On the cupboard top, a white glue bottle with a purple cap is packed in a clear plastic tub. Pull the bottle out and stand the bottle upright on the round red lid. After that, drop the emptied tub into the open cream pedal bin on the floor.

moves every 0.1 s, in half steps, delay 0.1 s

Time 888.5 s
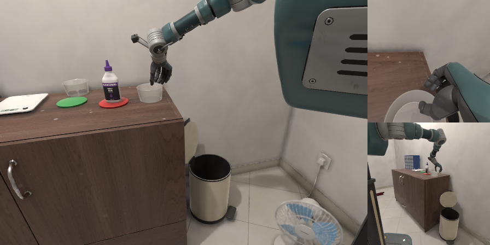C527 R467563479467594513535500594027t515525624i521567625m504567625r487567621l472570609e546482428

R501520496t500503500i500496500m500496500r500497500l500496500
R500514498t499500500i501500500m501500500
R500506498t500507498i500496499m501499499
Rt500502500i500499500m500499500
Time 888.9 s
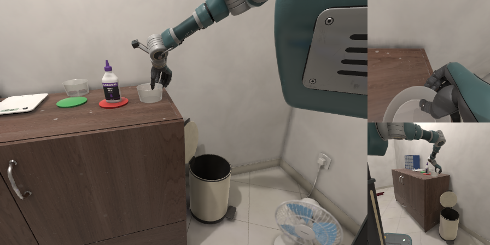C527 R466568479467594513535500594020t515529624i521563625m504564625r487563621l472565609e544484427

Rt500504500i500498500
Rt501509498i500496499m500497500
Rt500500501i500498500m500498500r500497500l500496500
Rt500502501i500497501m500495500r500495500l500494500
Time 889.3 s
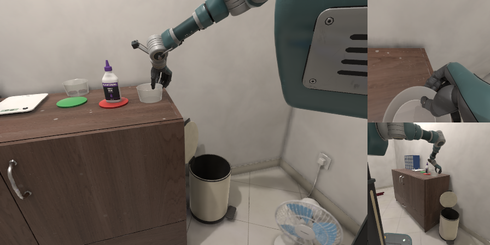C527 R466568479467594513535500594009t516537623i521559624m504561625r487563621l472565609e544485427

Ri500498501l501494500
Rt500504500i500495500m500495500r500495500l501494500
Rt500505500i500494500m500495500r500495500l500494500
Rt500505500i500494500m500495500r500495500l500495500
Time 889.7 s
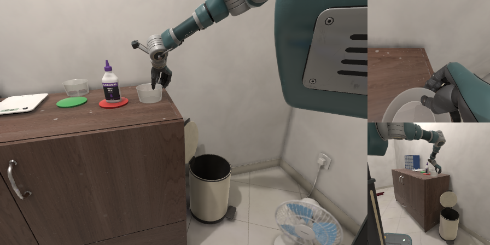C527 R466568479467594513535500594004t515537624i521556626m504556625r487557622l473557610e544485427

R502494498t500505500m500495500r500495500
R504472498t500504498i500497498m500499499r500494500l500496500e510496503
R508450497t501509496i499495497m500499498e523488505
R522440499t501512495i499494497m500499498e537482507
